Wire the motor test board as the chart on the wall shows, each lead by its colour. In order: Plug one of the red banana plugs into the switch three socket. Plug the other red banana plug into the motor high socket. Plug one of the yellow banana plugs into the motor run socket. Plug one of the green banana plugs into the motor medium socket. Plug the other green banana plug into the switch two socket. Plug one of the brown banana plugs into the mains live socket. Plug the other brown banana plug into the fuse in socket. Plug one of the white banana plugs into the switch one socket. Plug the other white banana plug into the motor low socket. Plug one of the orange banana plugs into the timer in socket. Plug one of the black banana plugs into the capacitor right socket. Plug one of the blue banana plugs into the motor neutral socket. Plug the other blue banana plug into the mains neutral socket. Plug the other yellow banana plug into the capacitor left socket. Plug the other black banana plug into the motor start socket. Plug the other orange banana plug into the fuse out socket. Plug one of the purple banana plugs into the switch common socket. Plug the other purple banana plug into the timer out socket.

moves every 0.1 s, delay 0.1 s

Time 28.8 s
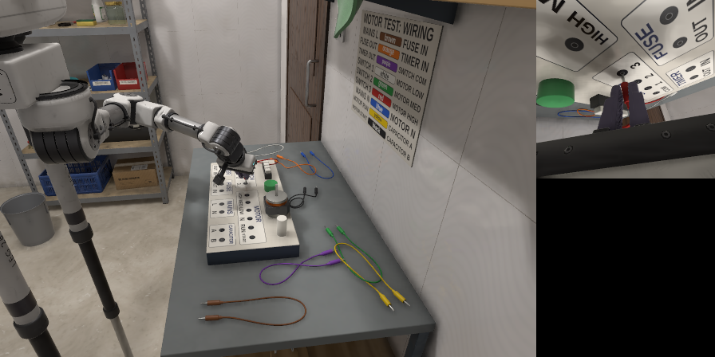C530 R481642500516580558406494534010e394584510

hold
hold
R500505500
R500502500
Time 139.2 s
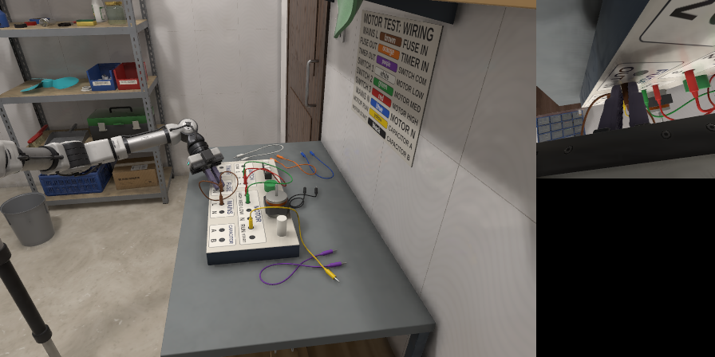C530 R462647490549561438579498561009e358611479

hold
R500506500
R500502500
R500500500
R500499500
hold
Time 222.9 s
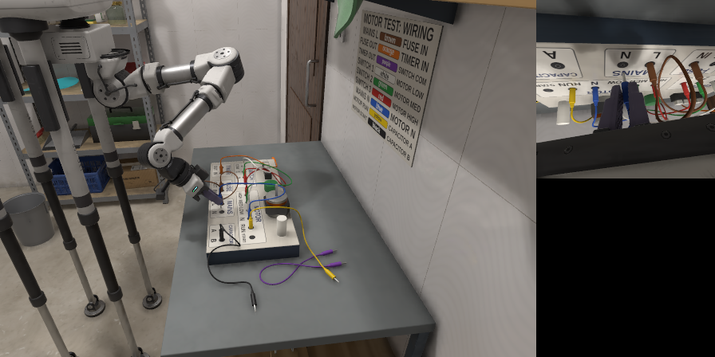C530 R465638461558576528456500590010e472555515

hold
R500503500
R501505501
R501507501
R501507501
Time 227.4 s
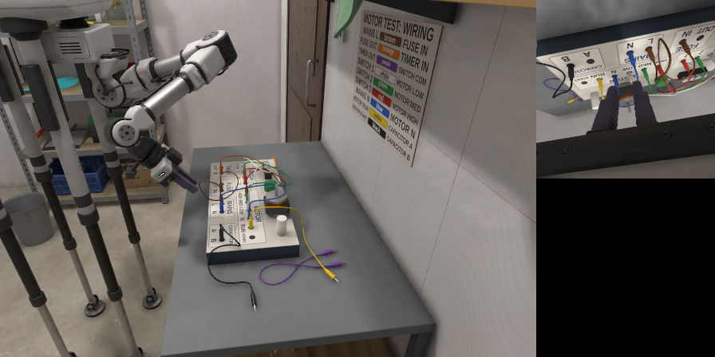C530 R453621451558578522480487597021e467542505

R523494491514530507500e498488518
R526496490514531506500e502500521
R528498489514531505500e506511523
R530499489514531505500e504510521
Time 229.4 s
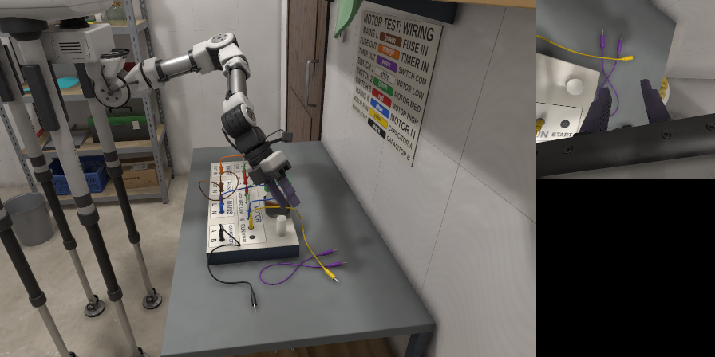C530 R516619423550581471545446429040e470546525

R527504486511531489500e503509493
R524509488510531489500e503511494
R519515489510531488500e503513495
R514520491510530487500e503515497
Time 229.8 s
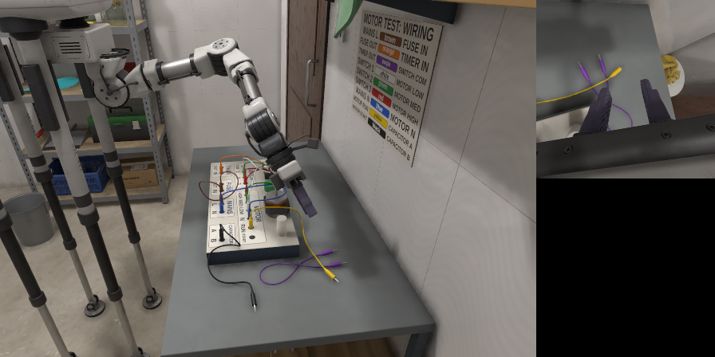C530 R527622417546579461500456410040e471549522

R511524493510530486500e503517499
R510526494509530485500e503518499
R509527494509530484500e503520498
R508526494508529484500e503519496
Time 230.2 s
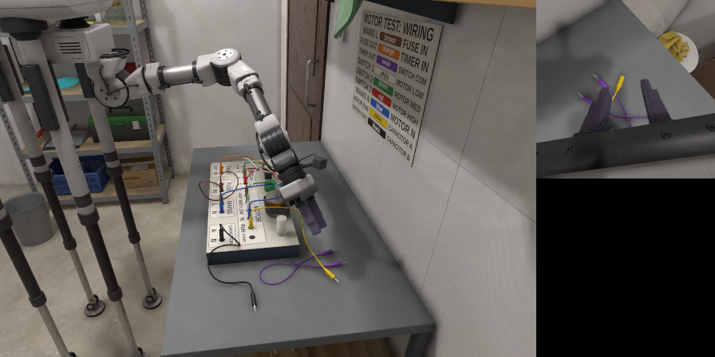C530 R532632414543576451452473416040e472557521

R508525495507527485500
R507521495506523486500
R505516497505518489500
R503510498504512492500
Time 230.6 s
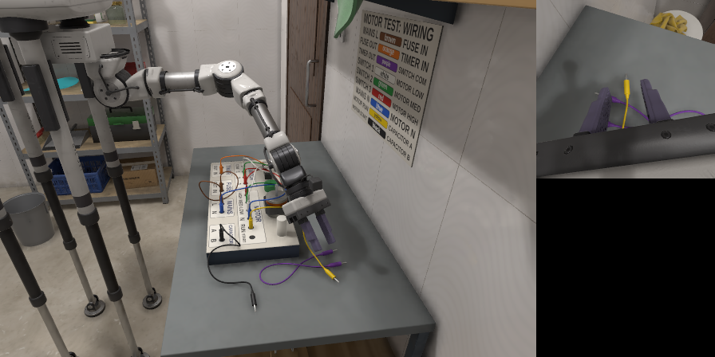C530 R535642412539573443421494439040e473565519

R502506499502507495500
hold
hold
hold
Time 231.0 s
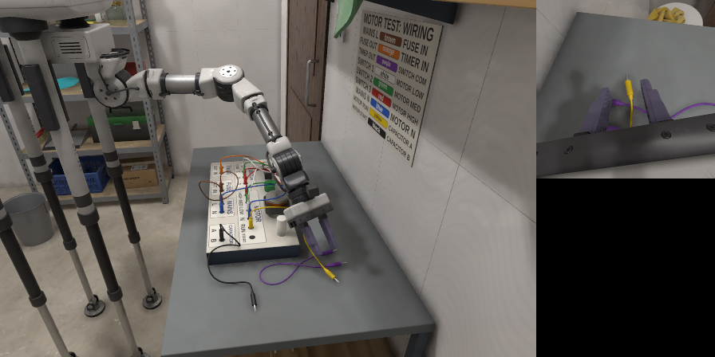C530 R536644411538572441416500446040e473568519

R502507498501500501484
R504514495
R506522491502500502500e499516482
R507526490502500502500
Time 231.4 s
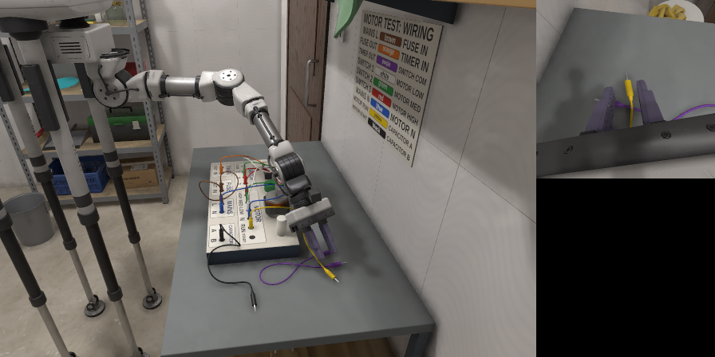C530 R537648410537573442416500446024e473571517

R505525492502500501500
R503520496
R502511498
R501506500
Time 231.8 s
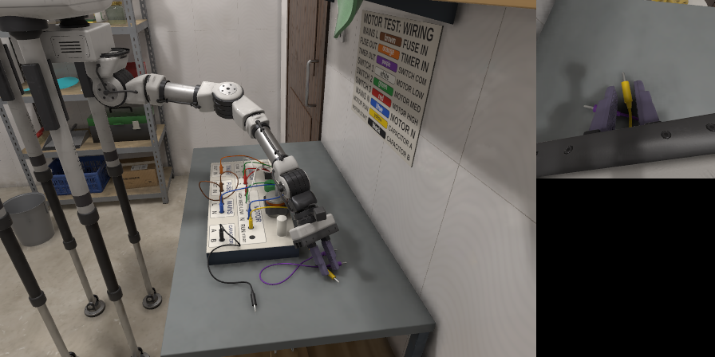C530 R539658407536575444416500446024e472579510

R500503499
hold
hold
R500499500500500500476
hold
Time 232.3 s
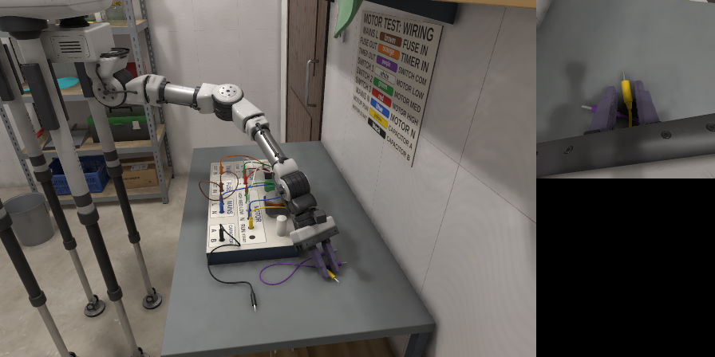C530 R539659407536575444416500446024e472580509

hold
hold
hold
hold
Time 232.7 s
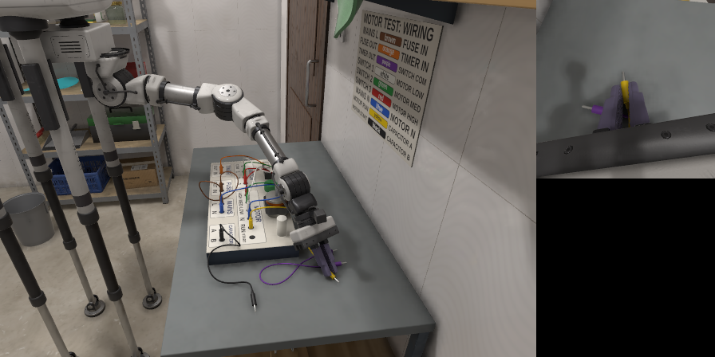C530 R539659407536575444416500446010e472580509

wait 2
R500497500
R500492500
R500485500
R499478501500499501500e502483504
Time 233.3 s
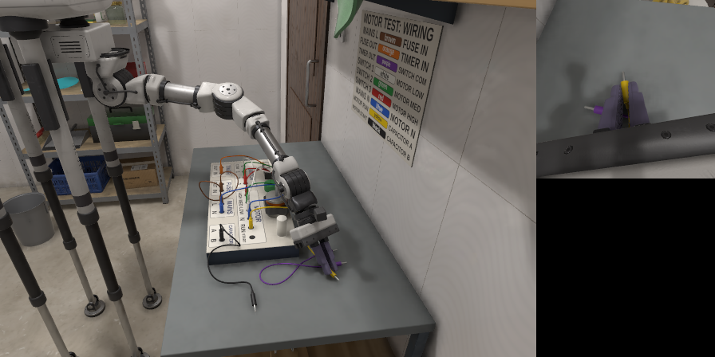C530 R539656407536575444416500446010e472579510

R499473501499496503500e502477503
R498470501498492505500e501476506
R496471503496485508500e500475506
R494472504493479511500e500472504
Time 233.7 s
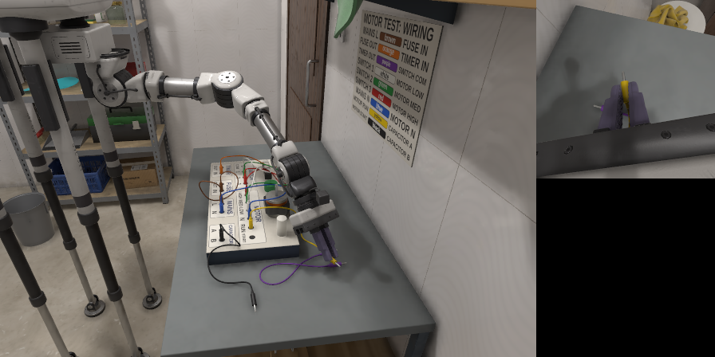C530 R538645407537575446421494439010e473571511

R493475504491475513500e498472504
R493475505491472514500e497472502
R492477505490470515500
R492476505489470514500
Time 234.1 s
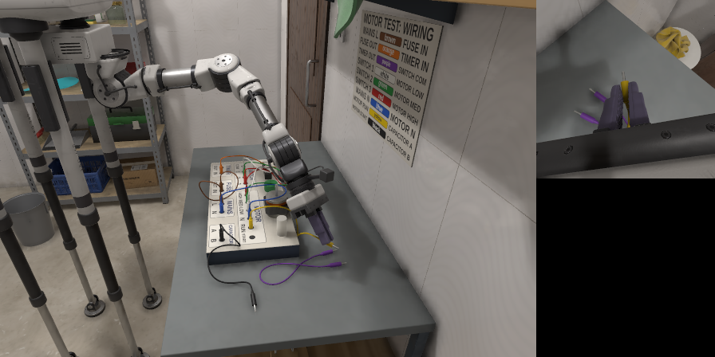C530 R535634409542576451453473416010e472559513

R491477506488470513500
R491477506488469513500e496480503
R489480507488469513500e496481501
R486483507487470512500e496483503
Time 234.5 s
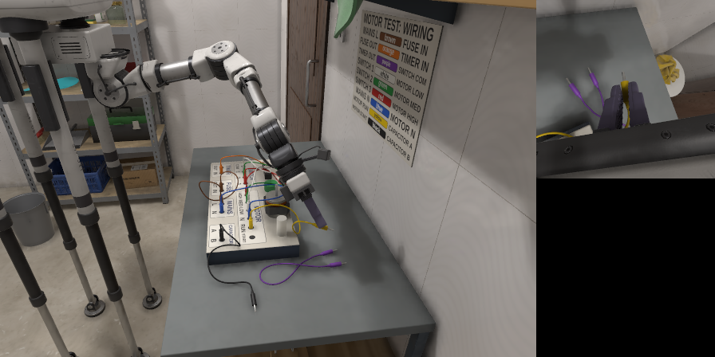C530 R532624412548577459500453412010e471551515

R482488509487469511500
R479491510486469510500
R477495512486469509500
R476497512486469509500e502506512
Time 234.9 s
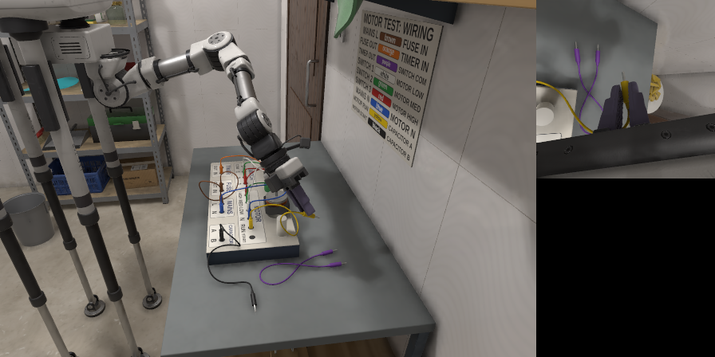C530 R524619416553578466544441433010e469545517

R476497512485469508500e503510512
R476498512484469508500e502507509
R475498512484469507500e501504505
R475497511484469506500e501504503
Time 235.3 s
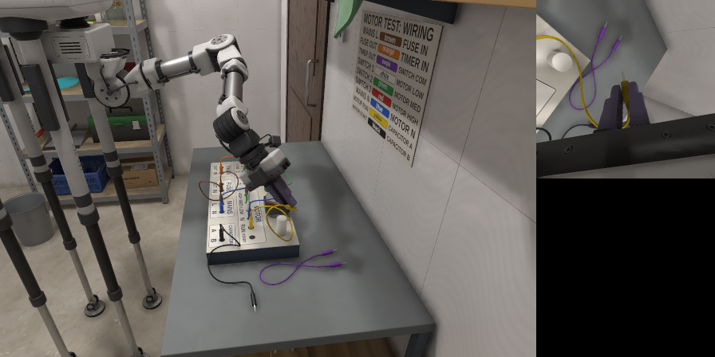C530 R513617421558578474573437474010e470547522

R475498510484470505500e501504501
R475500511484470505500e501505500
R474501511483469504500e502508499
R474502511482469503500e502509498
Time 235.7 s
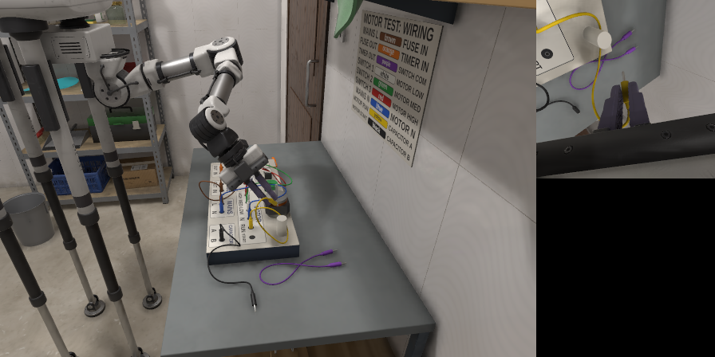C530 R502617426562577483578442524010e470548523

R474502510482470502500
R474503510482470502500
R475503510482470501500e503513493
R475503510482470500500e502507491
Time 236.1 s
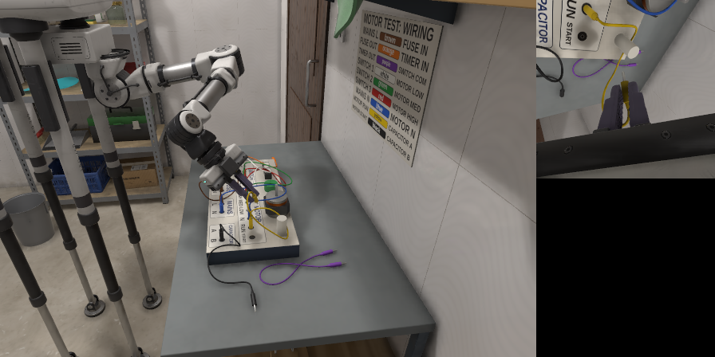C530 R491617431565575491558457569010e471554522

R475502510481470499500e501508488
R475503510481471499500e502515490
R475505509481472498500e501509487
R476507509482474498500e498492484
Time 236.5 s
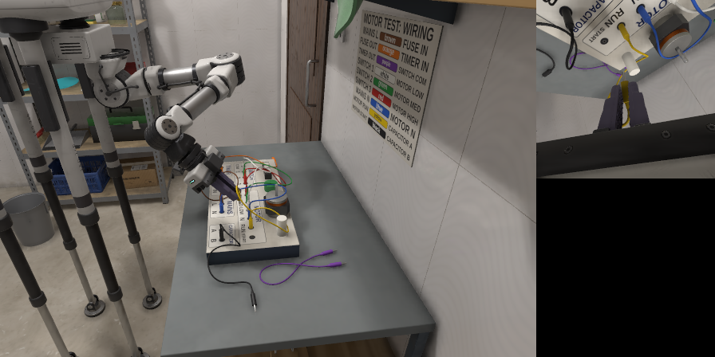C530 R481618435568573500522480596010e472558518

R477513508486478498500e497484482
R480521508489483498500e496486480
R484529506493490499500e497494482
R488533505496495500500e499505486
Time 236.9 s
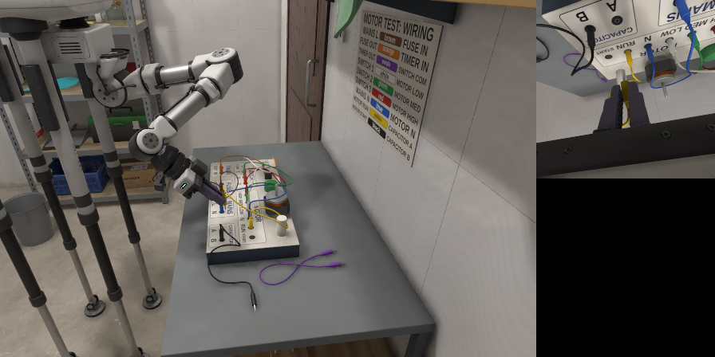C530 R472625439570571506492499600010e471554511

R492530504
R495523502
R498515501
R499508500
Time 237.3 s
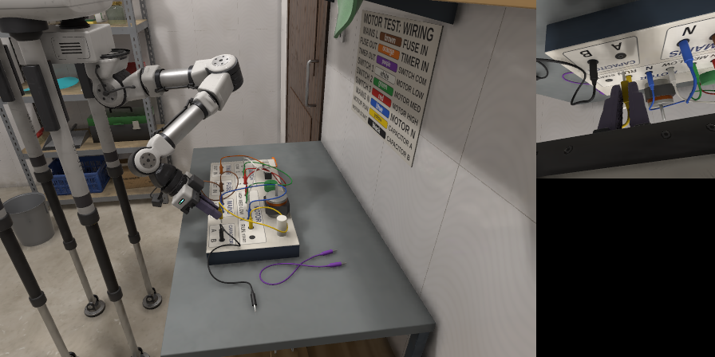C530 R468637440570571507490501599010e471558507

R500503500
hold
hold
hold
R500503499
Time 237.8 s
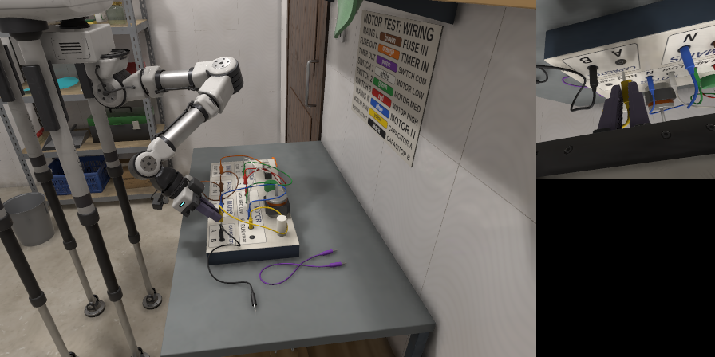C530 R468638440570571506490501599010e471560506

R500506499
R500507499
R500507500500500501500
R500507500
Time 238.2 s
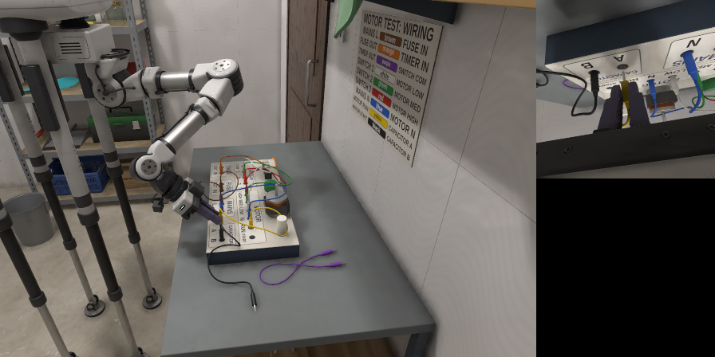C530 R468641440570571506490501599010e471561506

R500506500
R500505500
R500504500e499500497
R500503500
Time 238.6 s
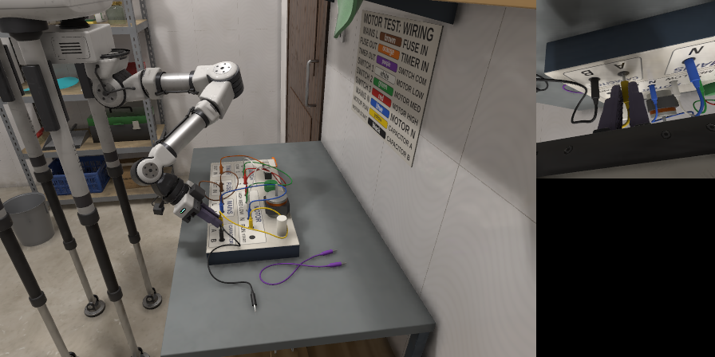C530 R468643440569572506490501599010e472563506

hold
hold
R500506500
R500511500
R501514500
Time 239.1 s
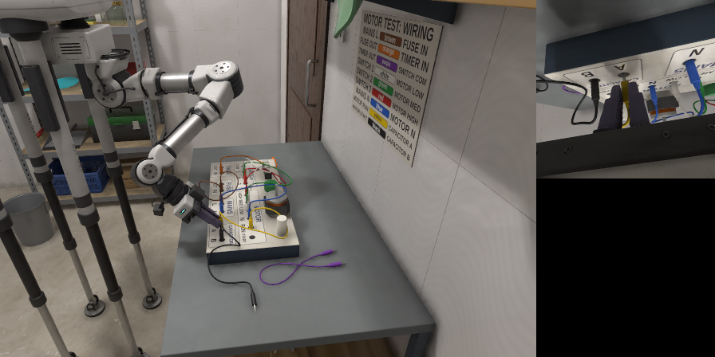C530 R468644440570571507490501599010e471563505

R501514500
R501513500
hold
hold
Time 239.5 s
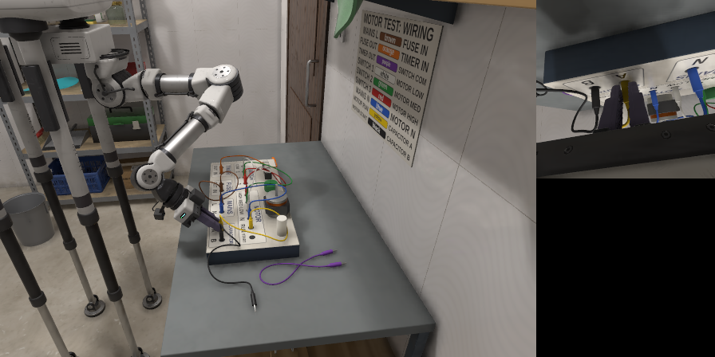C530 R468646440571570507489501599010e471565504

hold
R500506500
R500502500e500497502
R500501500
R500499500
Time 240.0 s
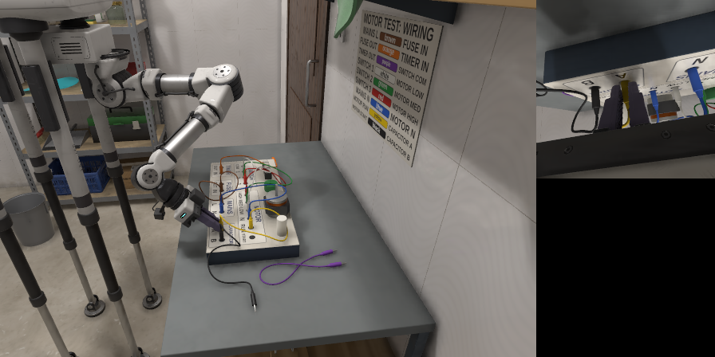C530 R468646440570571507489501599010e471565504

hold
hold
R500499500500500500510
hold
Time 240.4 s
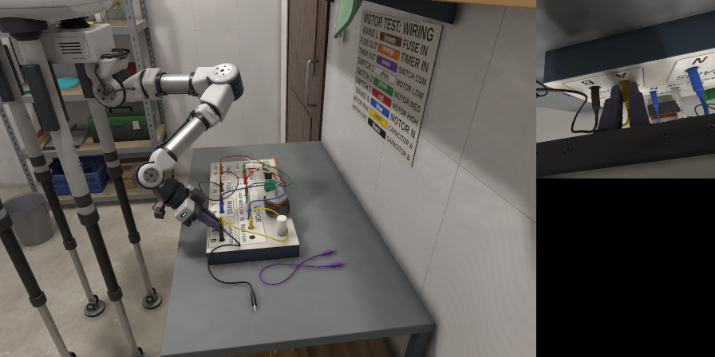C530 R468646440569572507490501599010e472564505

hold
hold
R498498500
R494494499
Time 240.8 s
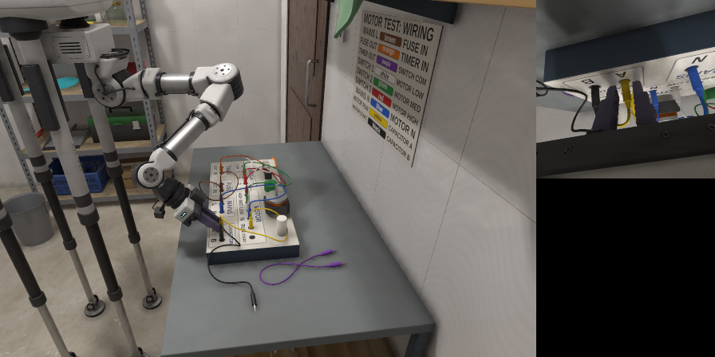C530 R468646440569572507490501599020e472564505

R487487498
R479480498e498491492
R473472497e494478484
R468466496499500500500e492469482
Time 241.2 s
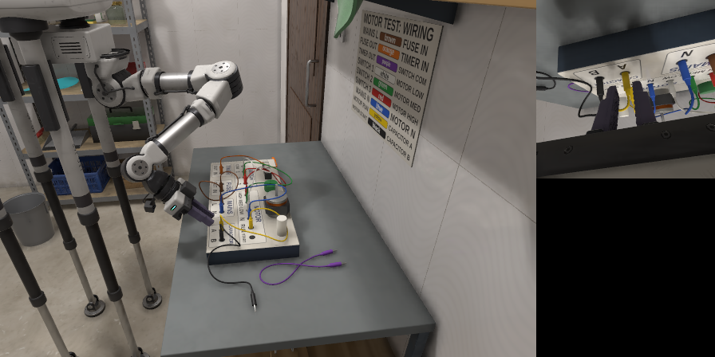C530 R461639439569572506490501599020e471562503

R471464493496499502500e493475489
R480467489492496505500e497485500
R495472484485493508520e502494515
R511478477479491511500e506504528
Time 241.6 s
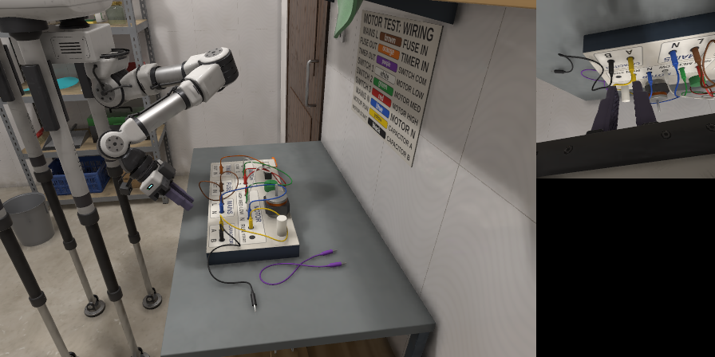C530 R451624436566575502486509599020e468552499

R523486471475489514500e508514534
R531492465473487516500e508523532
R536496462473486518500e507531528
R539499460474486520500e505536521
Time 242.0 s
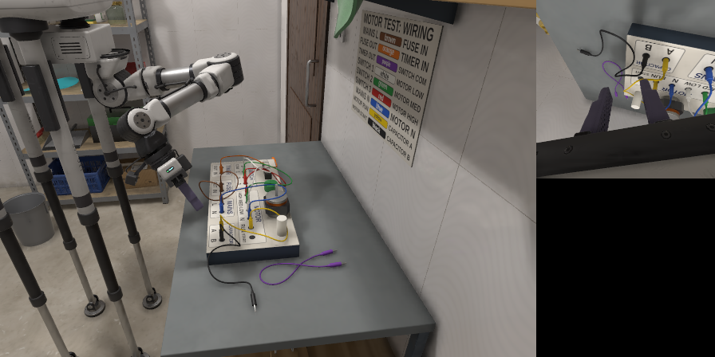C530 R461619422550585483464538585040e472557511

R540502460475486521500e503541513
R540504460477485523500e501542506
R537508463479485525500e499540501
R533515466480485526500e497540497
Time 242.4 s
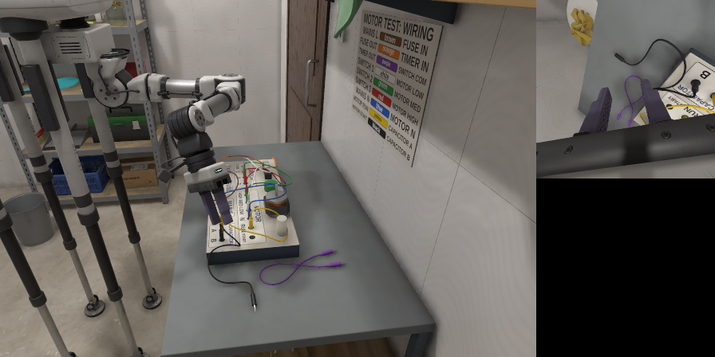C530 R477619405526589462433545559040e473573517

R528525472482485527500
R523535478484485528500
R518540483487487527500
R513539487489489525500
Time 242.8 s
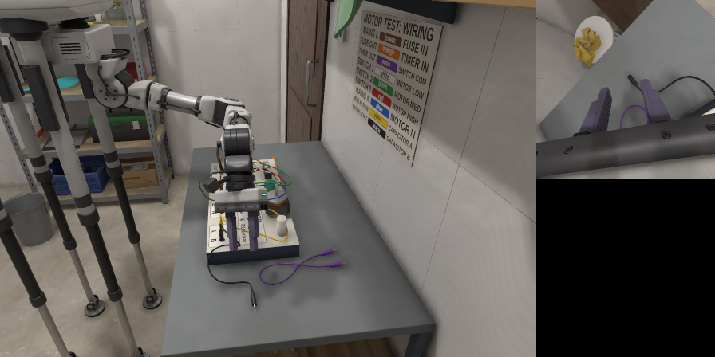C530 R488630394502583444408523532040e471591515

R509531490492492520500
R506521494495494513500e493516495
R503512497497497507500
hold
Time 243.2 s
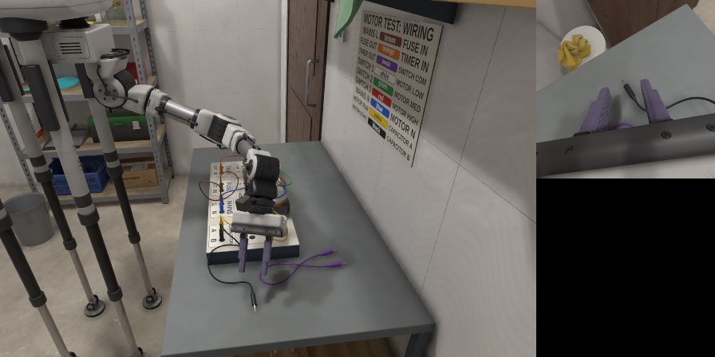C530 R491642390487576436402501520040e467604512

hold
hold
R500507498500500500484
R499515495
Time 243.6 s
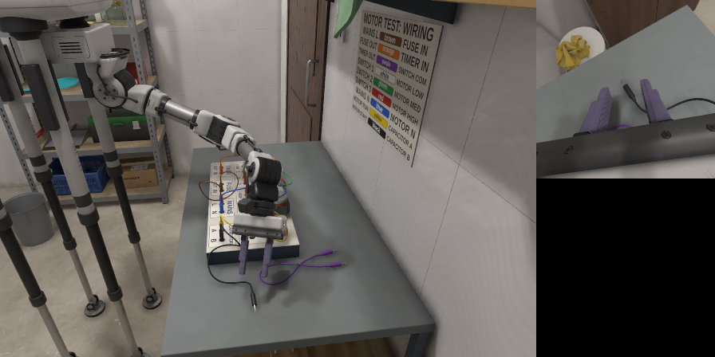C530 R492642390487575435402500520040e466605512

R498524493
R499527493
R499525495
R499520497e497506497
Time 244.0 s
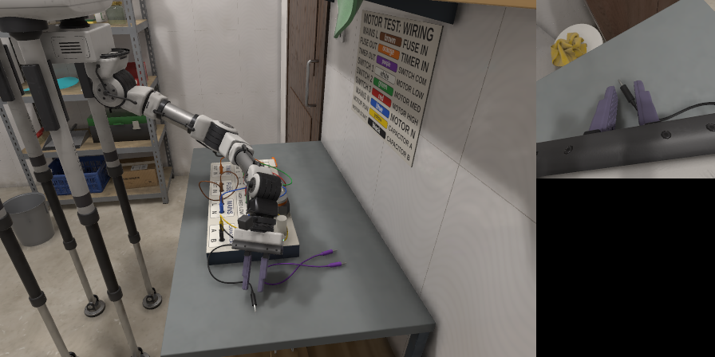C530 R491652387486575436402500520024e464609509

R500514499
R500507500
R500503501
hold
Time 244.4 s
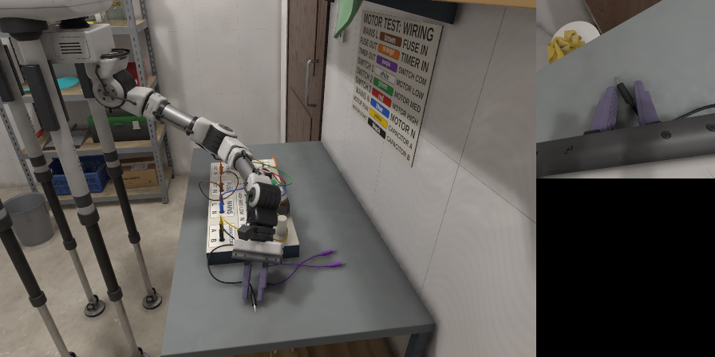C530 R491657387486575435402500520024e463611508

hold
R500500500500500500476
hold
hold
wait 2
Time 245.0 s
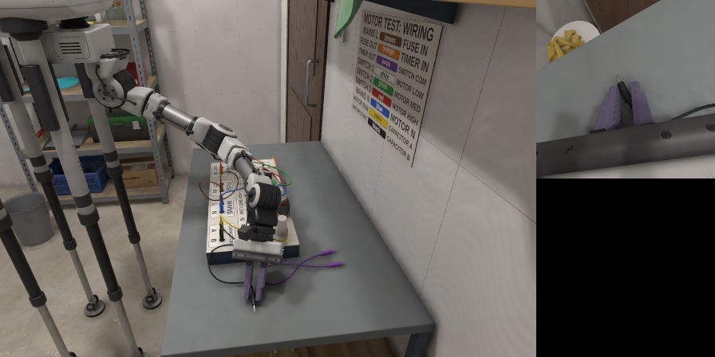C530 R491658387487575435402500520010e463611508

hold
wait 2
R500497500
R500492501501500499500
R500482503505501497500
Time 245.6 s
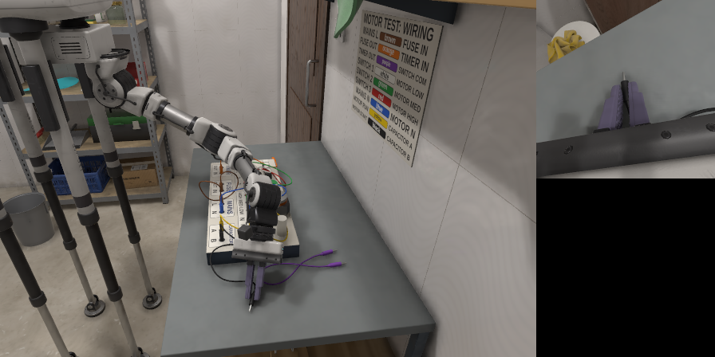C530 R491657387487575436402500520010e463611508

R499472505509502494500
R499461508515503491500e515458492
R498454511521504488500e515445485
R498450515526505486500e511439477
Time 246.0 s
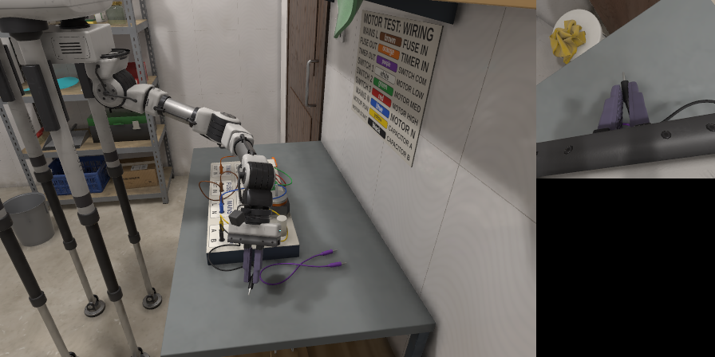C530 R491644390493586449403507524010e467600507

R497451518529506485500e505438470
R498455522531506485500e499440467
R498462527532506486500
R498473535533506488500
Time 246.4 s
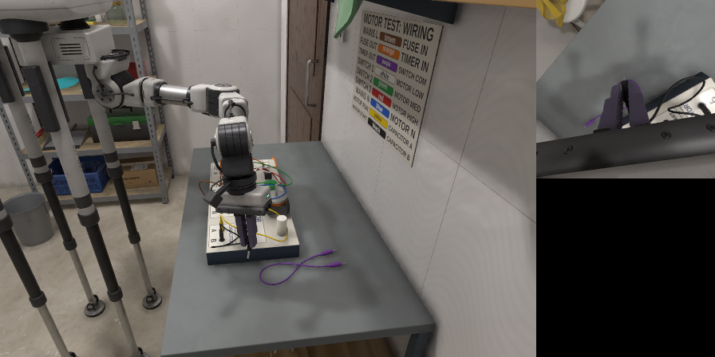C530 R490624399512599488408516537010e470575496

R498483541533506489500
R498495544532506491500e493473486
R498504544531506492500e492469487
R498515541526504494500e493475491
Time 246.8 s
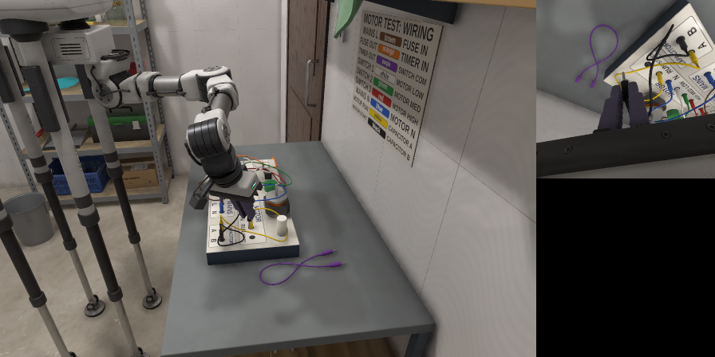C530 R490618416528591531415509551010e466561488

R498525535519503496500e495486494
R500531526512501498500e499500499
R500533517e502509500
R499530510502500500500
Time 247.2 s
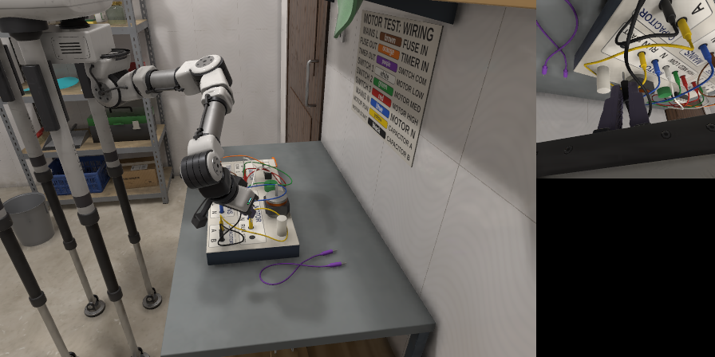C530 R490629430535579551417501555010e465555486

R500523505
R500515502
R500507501
R500502500
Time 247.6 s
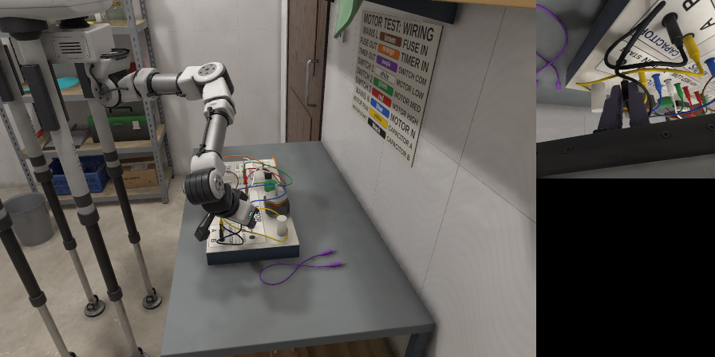C530 R490637432535578552417501555010e465560486

R500501500
hold
hold
R500500500500494501500
R500500500500488501500
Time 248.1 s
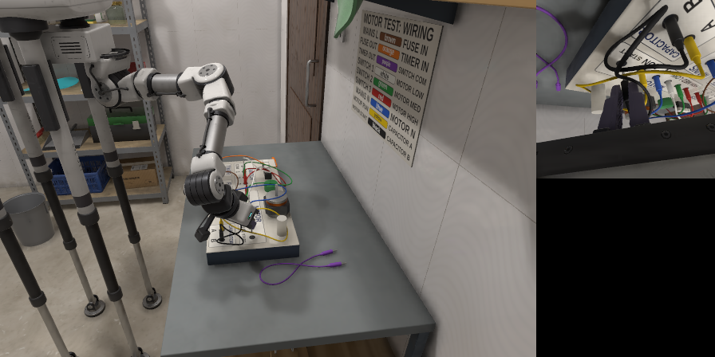C530 R490638432534578552416501555010e466560486

R500500500500480501500e495504486
R500500499500475500500e492501482
R500500499500472500500e491502480
R500500500500473500500e493505483
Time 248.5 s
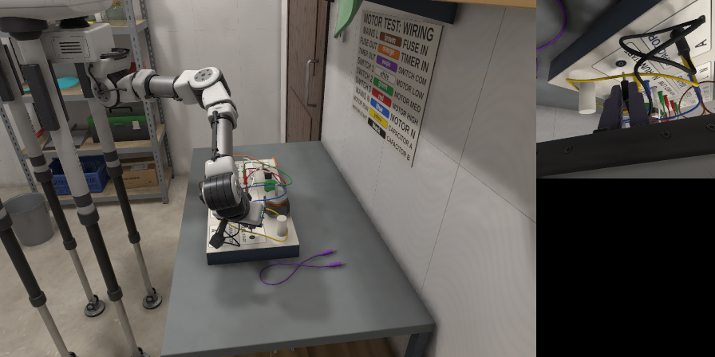C530 R490638432516578560403500526010e464562481

R501499500500478500500
R500500500500484500500
R500501500500491501500
R501500500500497500500
